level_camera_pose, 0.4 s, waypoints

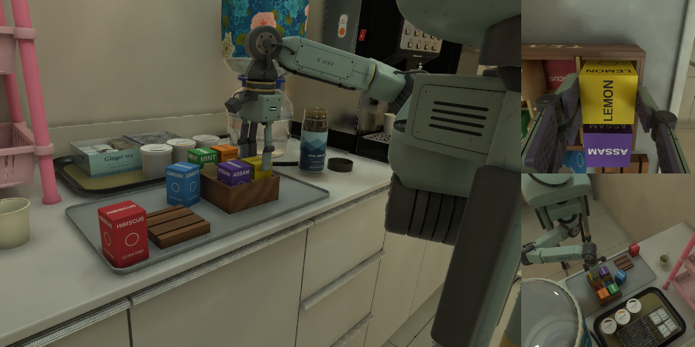R 3 222 741, 0 100 0, 66 0 -75, 51. Base. Camera 320, 2 33 95, 100 -5 0
R501555435500600500566500425051 B500500500

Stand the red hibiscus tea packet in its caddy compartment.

R501556435500600500566500425063
